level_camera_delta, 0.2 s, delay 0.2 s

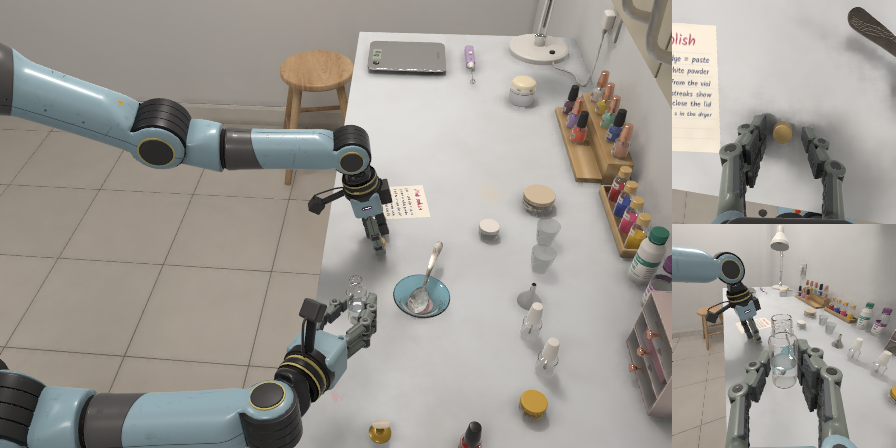R 21 688 573, 48 15 87, 88 -9 -47, 26. L 69 841 862, 24 97 1, 6 0 -100, 42. Camera 856, -1 68 74, 100 2 0

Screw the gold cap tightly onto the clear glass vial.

R500500500500500500474 L500500500500500500461
